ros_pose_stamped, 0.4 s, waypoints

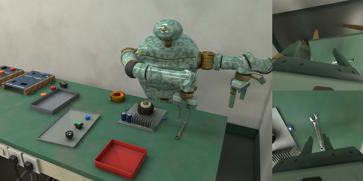R 581 101 64, -1 -1 -100, 28 96 -1, 33. L 500 359 135, 1 -1 -100, 79 -61 1, 110. Base. Camera 1553 11 694, -88 -13 -45, -15 99 0
right_pose: {position: {x: 0.5805, y: 0.1007, z: 0.0639}, orientation: {x: -0.140, y: -0.990, z: 0.004, w: 0.003}}
right_gripper: {position: 0.0332}
left_pose: {position: {x: 0.4999, y: 0.3586, z: 0.1349}, orientation: {x: 0.898, y: 0.440, z: 0.001, w: 0.006}}
left_gripper: {position: 0.1100}
base: {forward: 0.0000, left: 0.0000, turn_left: 0.000}

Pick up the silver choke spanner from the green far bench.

right_pose: {position: {x: 0.5833, y: 0.1009, z: 0.0086}, orientation: {x: -0.140, y: -0.990, z: 0.002, w: 0.000}}
left_pose: {position: {x: 0.5000, y: 0.3586, z: 0.1347}, orientation: {x: 0.898, y: 0.440, z: 0.001, w: 0.006}}
base: {forward: 0.0000, left: 0.0001, turn_left: 0.000}
